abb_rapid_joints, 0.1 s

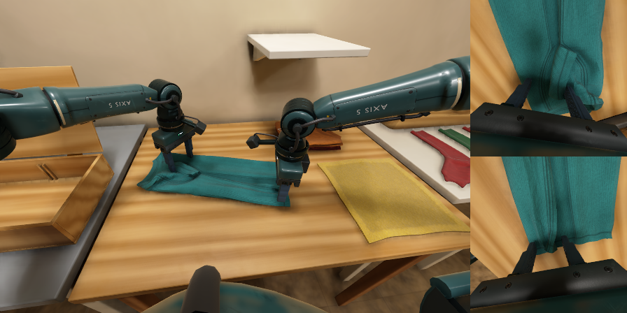R joints 119 41 -126 116 -77 67 -9, 406 -175 812, 1 -1 -100, 97 -26 1, 50. L joints 100 18 -108 69 -76 81 -81, 556 97 814, -1 1 -100, -77 64 1, 66. Torso joints 249. Base. Head -8 40. Camera 114 -12 1186, 76 -11 -64, -14 -99 0
T_ROB_R: MoveAbsJ [119.1,40.6,-125.9,115.7,-76.6,67.2,-9.3], vmax, fine, tool0;
T_ROB_R: g_MoveTo 49.8;
T_ROB_L: MoveAbsJ [99.8,17.6,-107.6,68.9,-75.6,80.7,-81.2], vmax, fine, tool0;
T_ROB_L: g_MoveTo 66.0;
Set_torso [248.8];
Set_base [0.0,0.0,0.0];
Set_head [-7.9,40.1];

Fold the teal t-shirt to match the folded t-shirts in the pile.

T_ROB_R: MoveAbsJ [118.4,40.3,-125.6,113.4,-76.4,67.5,-11.1], vmax, fine, tool0;
T_ROB_L: MoveAbsJ [99.0,15.2,-107.4,64.7,-75.4,80.9,-81.8], vmax, fine, tool0;
T_ROB_L: g_MoveTo 59.6;
Set_base [-0.2,0.1,0.0];
Set_head [-7.9,40.2];
